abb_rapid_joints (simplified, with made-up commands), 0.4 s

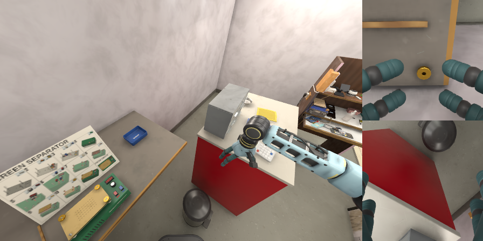R joints 47 61 -56 116 70 -94 -42, 418 -257 255, 0 0 -100, 0 100 0, 112, tips 19 -66 131, 19 66 131, -19 66 131, -19 -66 131. L joints -45 7 71 88 45 -80 -21, -47 583 66, 0 -1 -100, -61 -79 1, 33, tips 19 25 109, 19 -25 109, -19 -25 110, -19 25 110. Torso joints 920. Base. Head 0 43. Camera 134 0 775, 73 0 -68, 0 -100 0
T_ROB_R: MoveAbsJ [46.9,60.9,-55.7,115.5,70.3,-93.9,-42.3], v10, fine, tool0;
T_ROB_R: g_MoveTo 111.7;
T_ROB_R: Set_thumb [18.6,-65.9,131.1];
T_ROB_R: Set_index [18.6,65.8,131.2];
T_ROB_R: Set_middle [-18.6,65.8,131.2];
T_ROB_R: Set_ring [-18.6,-65.8,131.2];
T_ROB_L: MoveAbsJ [-44.6,6.9,71.0,87.6,44.6,-80.1,-21.2], v10, fine, tool0;
T_ROB_L: g_MoveTo 33.5;
T_ROB_L: Set_thumb [18.6,24.9,109.2];
T_ROB_L: Set_index [18.6,-24.7,109.4];
T_ROB_L: Set_middle [-18.6,-25.0,109.7];
T_ROB_L: Set_ring [-18.6,25.0,109.7];
Set_torso [919.7];
Set_base [0.0,0.0,0.0];
Set_head [0.0,43.0];

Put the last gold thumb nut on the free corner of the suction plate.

T_ROB_R: Set_thumb [18.6,-65.8,131.2];
T_ROB_R: Set_index [18.6,65.7,131.2];
T_ROB_R: Set_middle [-18.6,65.7,131.2];
T_ROB_R: Set_ring [-18.6,-65.7,131.2];
T_ROB_L: MoveAbsJ [-41.7,9.2,69.3,76.9,43.7,-73.1,-25.4], v150, fine, tool0;
T_ROB_L: g_MoveTo 33.3;
T_ROB_L: Set_thumb [18.6,25.1,109.0];
T_ROB_L: Set_index [18.6,-24.6,109.0];
T_ROB_L: Set_middle [-18.6,-25.0,109.8];
T_ROB_L: Set_ring [-18.6,25.4,109.0];
